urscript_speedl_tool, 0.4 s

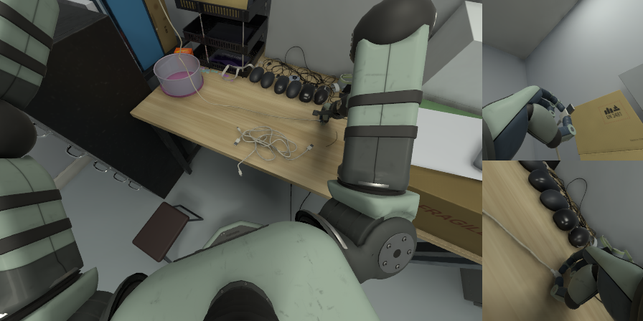R 346 532 483, -1 100 0, 23 0 97, 2, tips 13 28 90, 16 47 92, 6 38 52, -8 36 47. L -198 18 580, 45 34 83, 25 84 -48, 5, tips 14 -26 90, 15 -50 91, 5 -38 53, -8 -36 47. Camera 1283, 0 88 48, 100 0 0

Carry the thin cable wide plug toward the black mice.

speedl(in_tool([0.001, 0.000, -0.018, 0.00, 0.00, 0.00]), a=5) # right
rq_move(217) # right
set_thumb([0.001, -0.020, 0.001]) # right
set_index([-0.004, 0.022, 0.000]) # right
set_middle([0.000, -0.001, 0.008]) # right
set_ring([0.000, -0.001, 0.005]) # right
speedl(in_tool([0.010, 0.019, 0.009, -0.01, 0.00, -0.01]), a=5) # left
rq_move(255) # left
set_thumb([0.000, 0.000, 0.000]) # left
set_index([0.000, 0.000, 0.000]) # left
set_middle([0.000, 0.000, 0.000]) # left
set_ring([0.000, 0.000, 0.000]) # left
